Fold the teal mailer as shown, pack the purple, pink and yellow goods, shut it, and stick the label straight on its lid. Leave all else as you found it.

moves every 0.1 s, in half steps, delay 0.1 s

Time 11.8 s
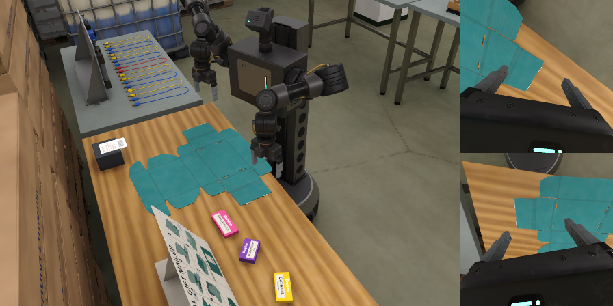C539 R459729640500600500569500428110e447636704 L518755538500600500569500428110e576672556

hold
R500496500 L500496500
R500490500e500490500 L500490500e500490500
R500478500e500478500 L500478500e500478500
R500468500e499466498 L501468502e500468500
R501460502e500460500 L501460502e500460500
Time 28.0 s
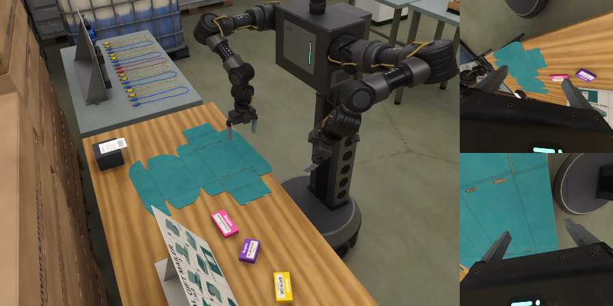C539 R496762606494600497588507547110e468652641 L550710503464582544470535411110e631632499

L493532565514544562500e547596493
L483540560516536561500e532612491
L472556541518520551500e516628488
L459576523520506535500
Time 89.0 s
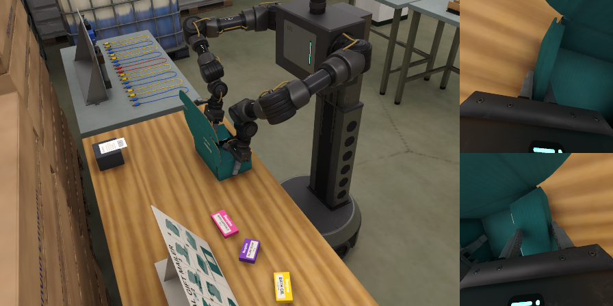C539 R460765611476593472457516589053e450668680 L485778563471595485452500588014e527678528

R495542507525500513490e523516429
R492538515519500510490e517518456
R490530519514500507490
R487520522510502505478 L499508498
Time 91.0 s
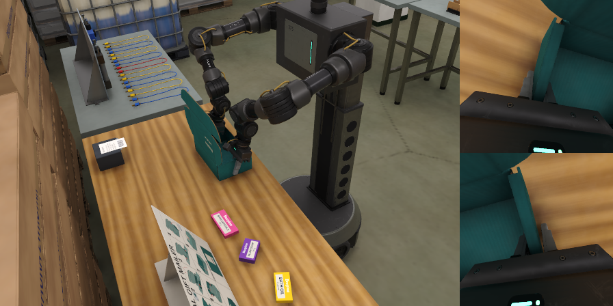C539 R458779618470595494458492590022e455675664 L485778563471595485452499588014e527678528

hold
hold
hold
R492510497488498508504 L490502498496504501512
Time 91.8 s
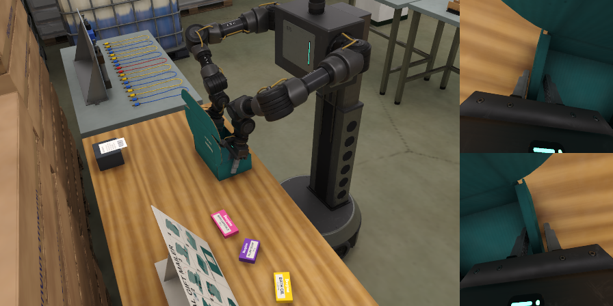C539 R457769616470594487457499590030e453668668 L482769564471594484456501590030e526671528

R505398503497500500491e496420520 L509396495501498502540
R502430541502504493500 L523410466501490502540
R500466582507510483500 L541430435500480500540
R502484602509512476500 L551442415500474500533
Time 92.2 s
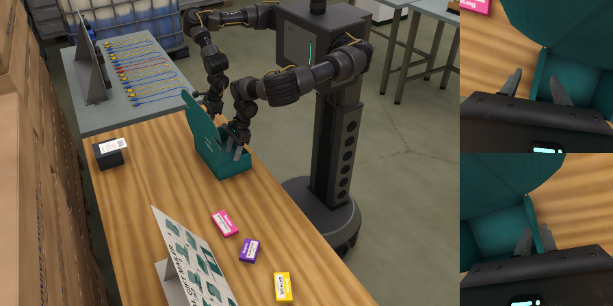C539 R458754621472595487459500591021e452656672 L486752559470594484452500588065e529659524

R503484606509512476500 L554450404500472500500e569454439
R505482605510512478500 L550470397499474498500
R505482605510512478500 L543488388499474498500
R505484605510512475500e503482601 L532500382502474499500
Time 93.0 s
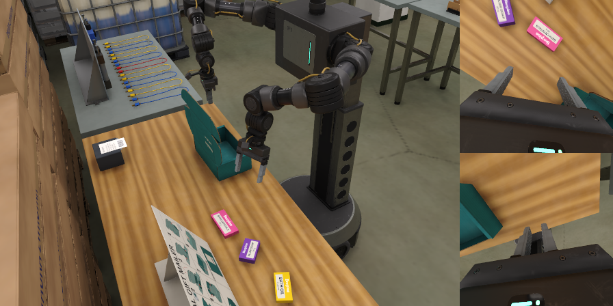C539 R460748660500600500473500596021e450650712 L500743511479594474421500562090e561652500

R500502497 L502512378497474500500
L499526384497474500500
L493536389500474500500
L491546390500474500500
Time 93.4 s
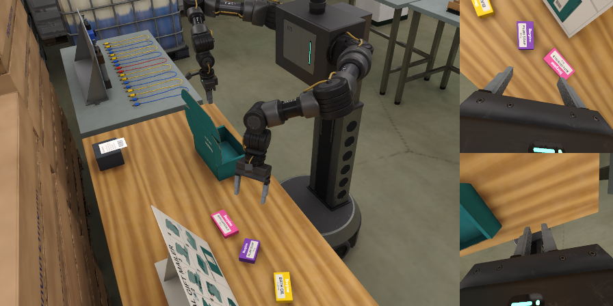C539 R460748659500600501473499596021e450650711 L500748486485594470411500546090e564656497

L491548390498476501500
L490550394498476501500
L489548400498476501500
R500500500 L493530437498484501500
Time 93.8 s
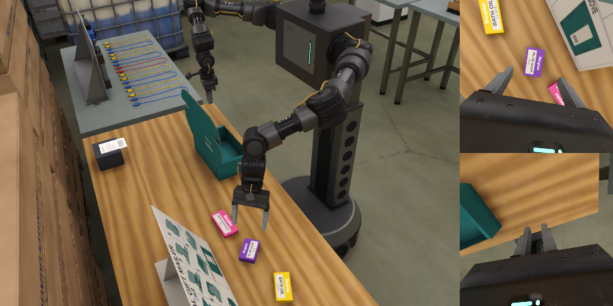C539 R460748659500600501473499596021e450650711 L498756466489594469405500531090e560663499

L497512476
L497500500
hold
hold
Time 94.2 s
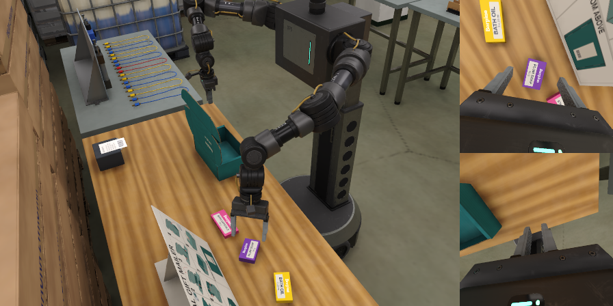C539 R460748659500600501473499596021e450650711 L497759461491594468404500527090e556668501

hold
hold
R498500501 L503498503
hold
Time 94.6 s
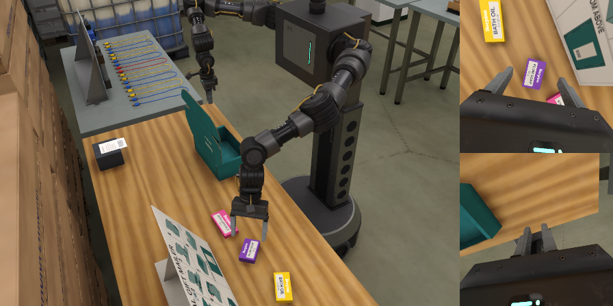C539 R460748659500600501473499596021e450650711 L497759461490594467404500527090e556668501

R498500501
hold
hold
hold
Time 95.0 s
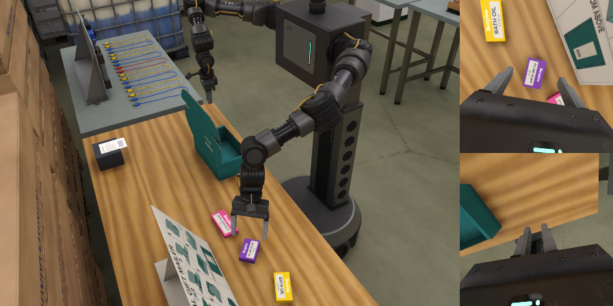C539 R459748659500600501473499596021e450650712 L498759461490594467404500527090e557667501

L500538503499502498486
R501500502 L500574506499504498500e482542513
L500590506
L498578501500502500500
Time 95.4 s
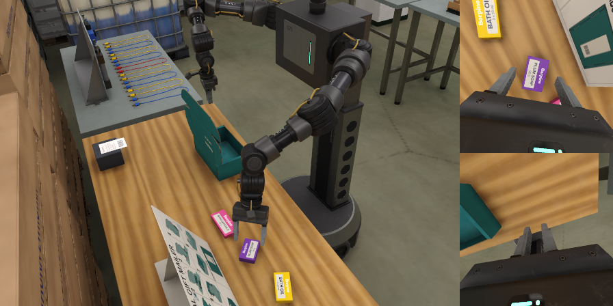C539 R460748660500600501473499596021e450650712 L497771462491594467404500529076e554674503

L501560502
L501538502
L503518500
L500504500
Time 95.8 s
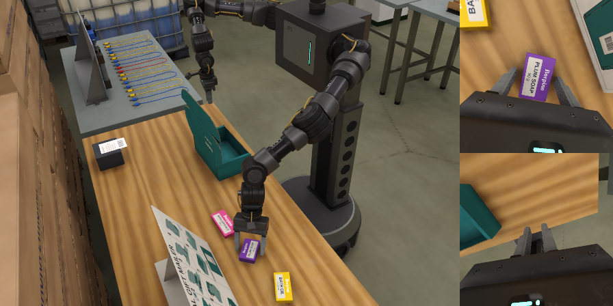C539 R460748660500600501473499596021e450650712 L497780462491594467404501529076e552681505

hold
L500500500500500500473
hold
hold
hold
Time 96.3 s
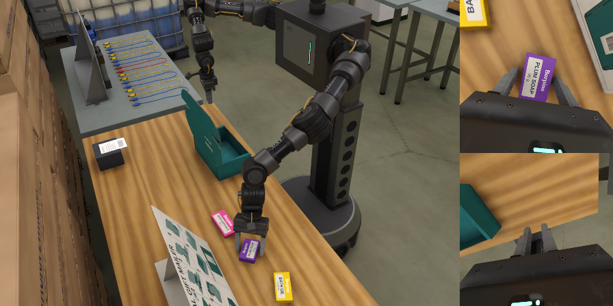C539 R460748660500600501473499596021e450650712 L497780462490594467404500529066e552681505

hold
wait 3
L500496500
L500484500
L500466500
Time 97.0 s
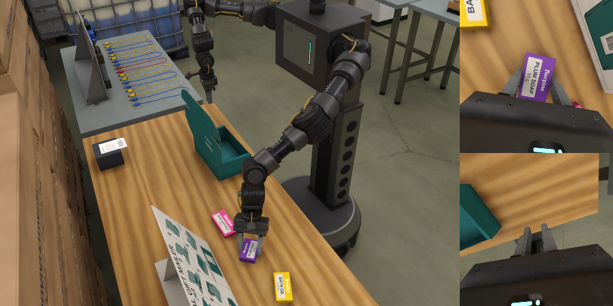C539 R460748660500600501473499596021e450650712 L498780462491594467404501529054e552681505

L498434501
L500406500
L500390500
L501396502
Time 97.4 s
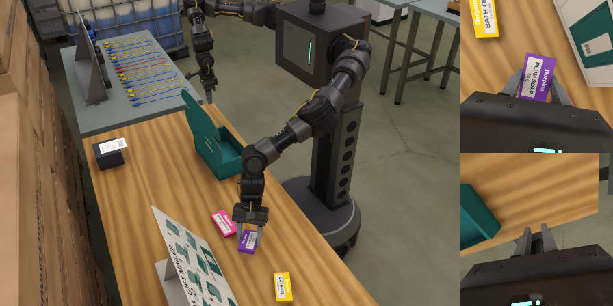C539 R460748660500600501473499596021e450650712 L497765462490594467404500529054e555672502

L501436502
L500476500
hold
hold
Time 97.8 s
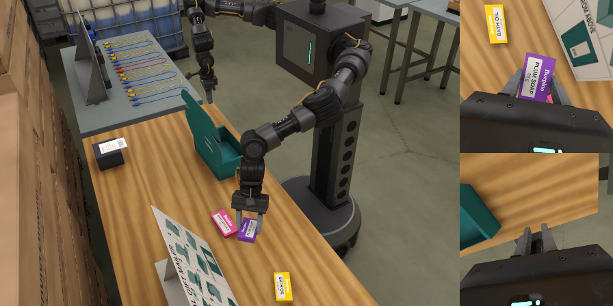C539 R460748660500600501473499596021e450650712 L498754462491594467404500529054e558664500

hold
hold
hold
L501496502
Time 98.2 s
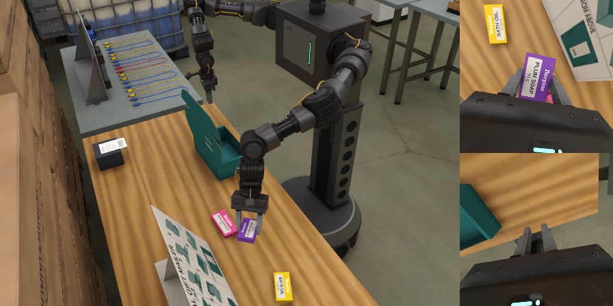C539 R460748660500600501473499596021e450650712 L497754462491594467404500529054e558664500

hold
hold
hold
L504484547500510500500e515476492
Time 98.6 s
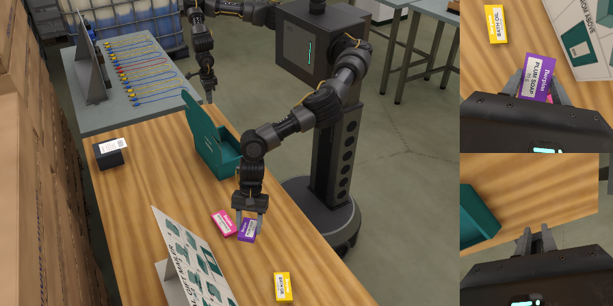C539 R460748660500600501473499596021e450650712 L498753462491594467404500529054e558663500

L505470594500518500500e531462486
L507460617500522500500e528460489
L508460618500522500500e517464495
L507460619502522499500
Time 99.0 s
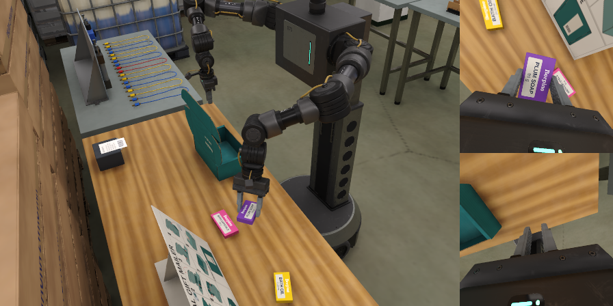C539 R460748660500600501473499596021e450650712 L499748480486594468409500541054e563658498

L505466618502522499500
L501474619502524499500
L498484622500524500500
L494492623500522500500
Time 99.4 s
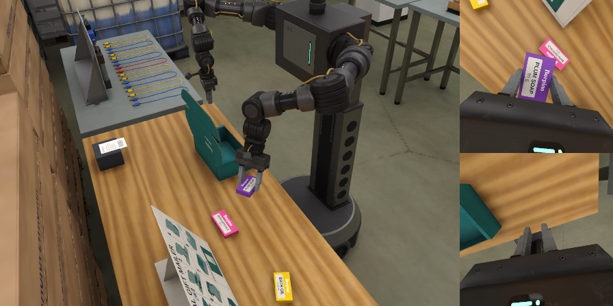C539 R460748660500600501473499596021e450650712 L500741508481594471418500557054e560651500

L492496624500522500500e441482536
L488500623502522499500e429464552
L485500622502522499500e425468558
L477498619502522499500e425488560
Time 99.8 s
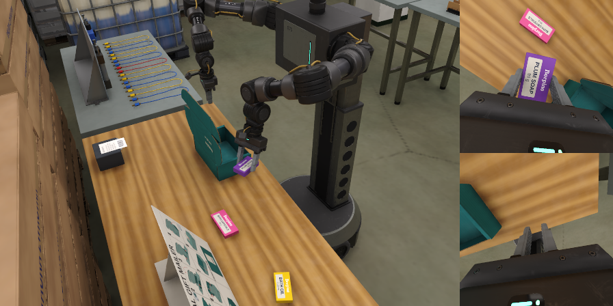C539 R460748660500600501473499596021e450650712 L497741533477594475428501569054e546646510

L470500617500522500500e425496566
L463506615500522500500e423500576
L456512613500524500500
L449528606500524500500
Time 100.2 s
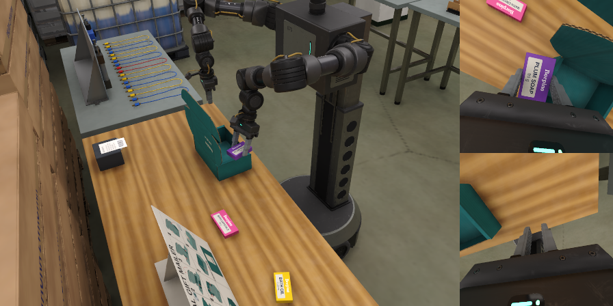C539 R460748660500600501473499596021e450650712 L491742554474594478438501578054e535646521

L446544599500524500500
L444556594501522502500
L446554584501520502500
L466534552501514502500
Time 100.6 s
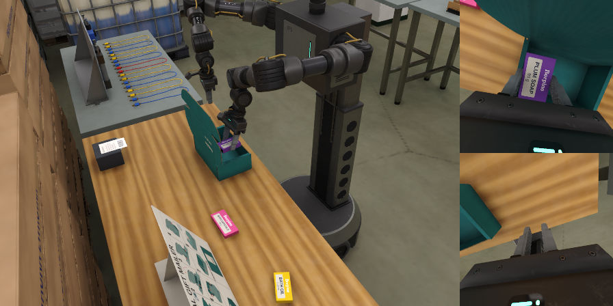C539 R459748660500600501473499596021e450650712 L480751575471594483452501588054e521654537

L487512519
hold
hold
hold
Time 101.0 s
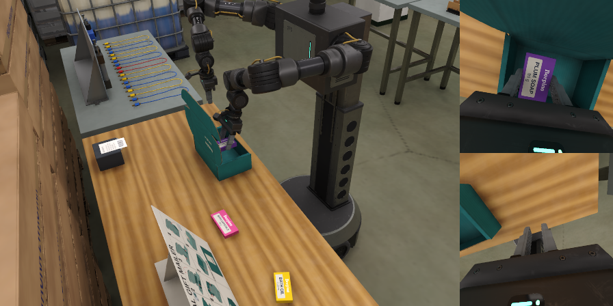C539 R460748660500600501473499596021e450650712 L477754580469594485456500590054e518658542

hold
hold
L499500498
L500500497
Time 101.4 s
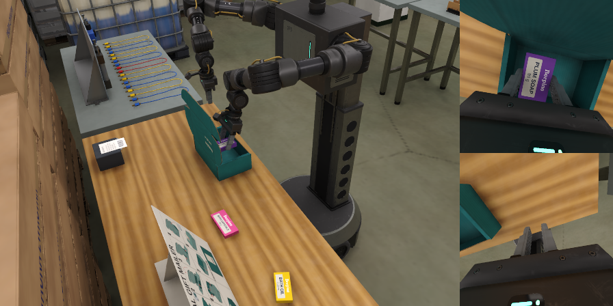C539 R459748660500600501473499596021e450650712 L477754580470594485456500590054e518658542

hold
hold
hold
L501500504
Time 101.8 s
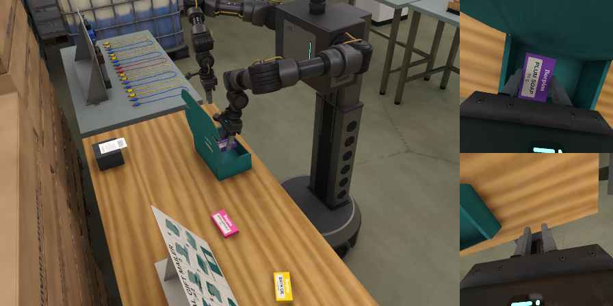C539 R460748660500600501473499596021e450650712 L477754579469594485456500590054e518658542

L502506506
L503540503e492528509
L501578502e491552511
L501598502
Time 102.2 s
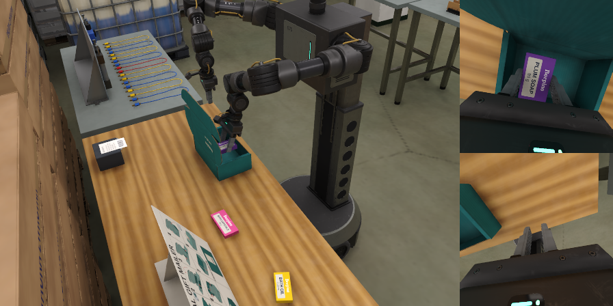C539 R460748660500600501473499596021e450650712 L478760580470594484455501590054e518660543

L500596500
L500572500
L500544500500500500510
L501520502
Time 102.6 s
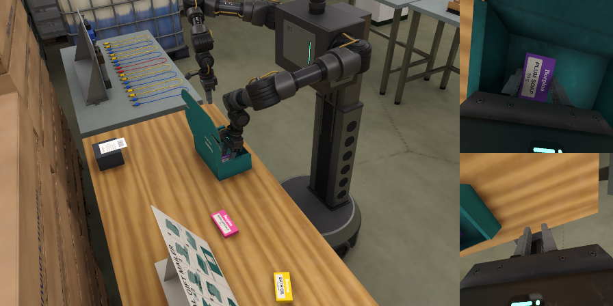C539 R459748660500600501473499596021e450650712 L477778580470594484456501590054e517676545

L501506502
hold
hold
hold
R521464484500498500500 L502460499
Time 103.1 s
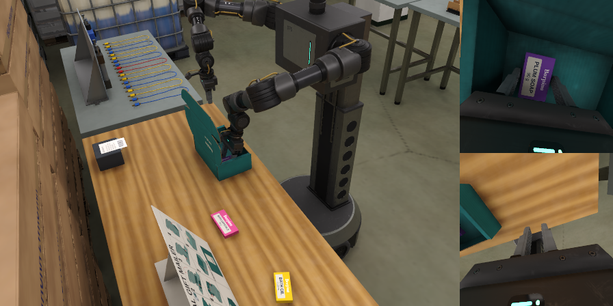C539 R460748660500600501473499596021e450650712 L477779580470594485456501590064e517677545

R543426470500494500500 L500420500
R555406460500490500500 L500392500
R558408460500490500500 L505388496500498500521e503412492
R555408462500490500500 L505382485500494500500e511404488
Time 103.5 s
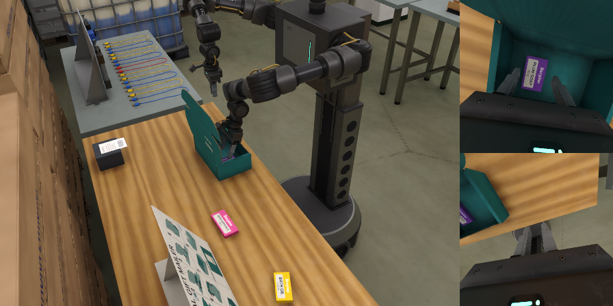C539 R469731652500600500467500595021e452638705 L478760580470594485455500589064e518662543

R553410464500490500500 L509378474500492500500e523402477
R552412462499490498500 L510378469500490500500e531394478
R554410461500490497500 L513378467500488500500e536382490
R554408461502490499500 L513376467499488498500e543388489
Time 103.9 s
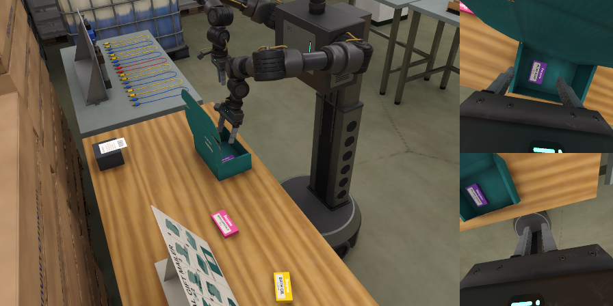C539 R479715645500600500461500592021e456626700 L479737575470594483450500587085e521646539

R553410464500492500500 L513378467499488498500e550390493
R552410462499492498500 L512376465500488500500e560390498
R549416465499492498500 L511380464500488500500e563404495
R533448477500494500500 L515394447502488499500e565428480
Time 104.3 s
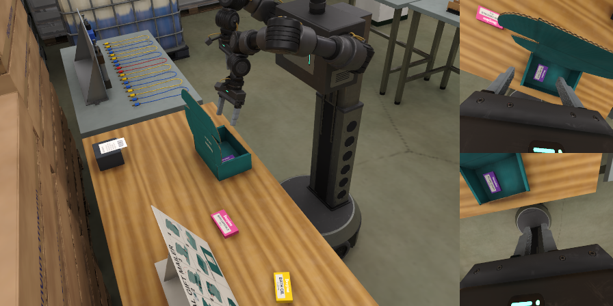C539 R490696638500600499456500590021e465611694 L482712568472594480443500582085e532622538

R513482491 L513414424502488499500e570438476
L501450398500488500500e560464466
L489484382499488498500e542498457
R497500500 L475500378499488498500e525518456
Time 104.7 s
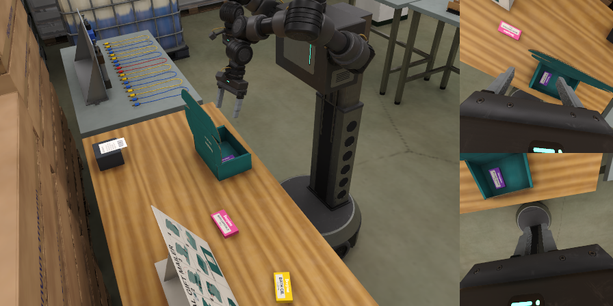C539 R493692636499600500454500589021e469606692 L483697551474594478436500577085e546610532

L464502377500488500500e511530461
L460500378500488500500e501534467
L461500377498488501500
L460502378498488501500
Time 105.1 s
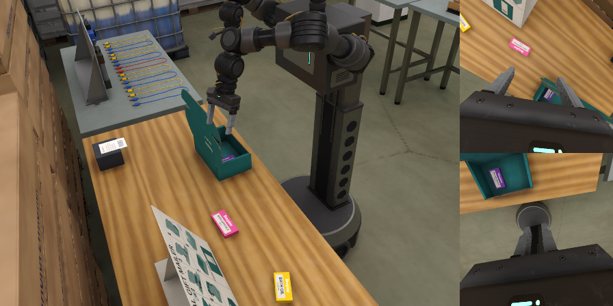C539 R493691636500600500454500589021e469606692 L476697525476594477430500571085e549615524

L459508381498488501500
L465534397497488500500
L471564419497488500500e467566489
L483598456498488501500
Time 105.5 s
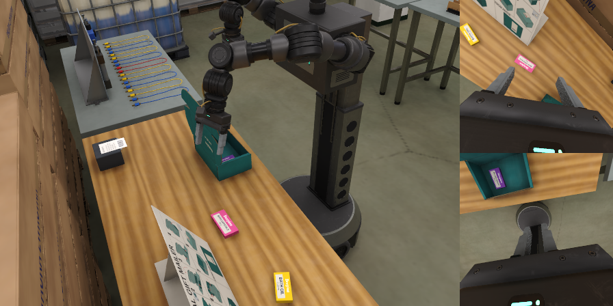C539 R492692636500600500454500589021e469606692 L468703501479594474423501564085e543626521

L494620484498488501500
L500630500498488501500
L501628502498488501500
L501630502500488500500
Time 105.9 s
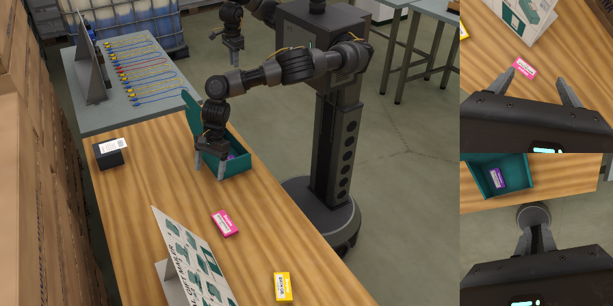C539 R493692636500600500454500589021e468606692 L467729498481594472418501557085e538643518

L500628503500488500500
L501628502498490501500
L501620502498490501500e484596503
L503576500e494568502
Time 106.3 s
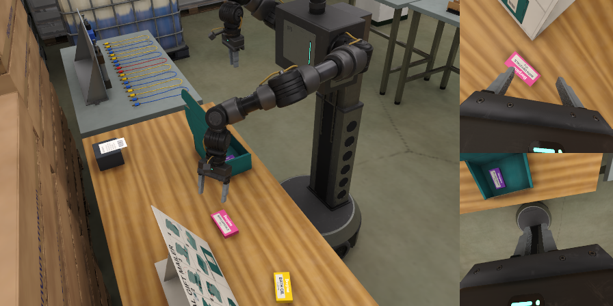C539 R492692636500600500454500589021e468606692 L467752499483594470414501551085e534656519

Le500530497
L500500500
hold
hold
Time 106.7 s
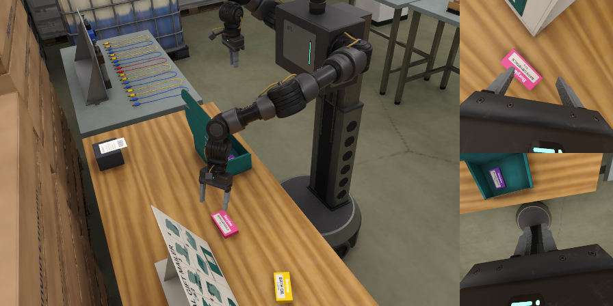C539 R493692636500600500454500589021e468606692 L468759498483594470413500549085e534666519

hold
B500500501
B505500508
B514500521
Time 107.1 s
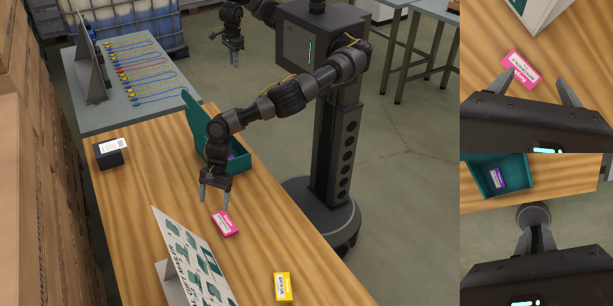C539 R492692635500600500454500589021e468606692 L468759498483594470413500549085e534666519

B525501533
R495502488502498499500 L498508491 B533501541
B540501549
L497504497502498499500 B545501557
